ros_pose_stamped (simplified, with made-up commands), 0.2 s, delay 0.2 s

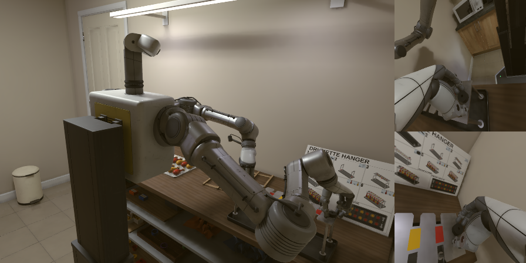R 446 -610 174, -1 1 -100, 79 -61 -1, 35, tips 14 25 134, 26 76 135, 7 76 135, -11 43 71. L 447 -240 174, 0 1 -100, 83 56 1, 35, tips 14 -25 134, 26 -76 135, 7 -76 135, -11 -44 71. Base. Camera -482 -765 691, 73 63 -27, 66 -75 2
right_pose: {position: {x: 0.4464, y: -0.6099, z: 0.1739}, orientation: {x: -0.898, y: -0.440, z: 0.003, w: 0.004}}
right_gripper: {position: 0.0351}
right_thumb: {thumb_x: 0.0143, thumb_y: 0.0248, thumb_z: 0.1340}
right_index: {index_x: 0.0259, index_y: 0.0757, index_z: 0.1354}
right_middle: {middle_x: 0.0069, middle_y: 0.0764, middle_z: 0.1349}
right_ring: {ring_x: -0.0107, ring_y: 0.0434, ring_z: 0.0709}
left_pose: {position: {x: 0.4474, y: -0.2398, z: 0.1740}, orientation: {x: -0.469, y: -0.883, z: -0.005, w: 0.001}}
left_gripper: {position: 0.0346}
left_thumb: {thumb_x: 0.0145, thumb_y: -0.0255, thumb_z: 0.1340}
left_index: {index_x: 0.0257, index_y: -0.0761, index_z: 0.1351}
left_middle: {middle_x: 0.0071, middle_y: -0.0765, middle_z: 0.1351}
left_ring: {ring_x: -0.0106, ring_y: -0.0439, ring_z: 0.0708}
base: {forward: 0.0000, left: 0.0000, turn_left: 0.000}

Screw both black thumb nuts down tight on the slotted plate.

right_pose: {position: {x: 0.4465, y: -0.6091, z: 0.1749}, orientation: {x: -0.708, y: -0.706, z: 0.001, w: 0.004}}
right_gripper: {position: 0.0355}
right_thumb: {thumb_x: 0.0142, thumb_y: 0.0248, thumb_z: 0.1342}
right_index: {index_x: 0.0260, index_y: 0.0767, index_z: 0.1356}
right_middle: {middle_x: 0.0070, middle_y: 0.0767, middle_z: 0.1349}
right_ring: {ring_x: -0.0107, ring_y: 0.0439, ring_z: 0.0705}
left_pose: {position: {x: 0.4460, y: -0.2373, z: 0.1759}, orientation: {x: -0.188, y: -0.982, z: -0.004, w: 0.000}}
left_gripper: {position: 0.0145}
left_thumb: {thumb_x: 0.0160, thumb_y: -0.0351, thumb_z: 0.1340}
left_index: {index_x: 0.0257, index_y: -0.0664, index_z: 0.1351}
left_middle: {middle_x: 0.0071, middle_y: -0.0680, middle_z: 0.1352}
left_ring: {ring_x: -0.0106, ring_y: -0.0439, ring_z: 0.0705}
base: {forward: 0.0000, left: -0.0001, turn_left: 0.000}
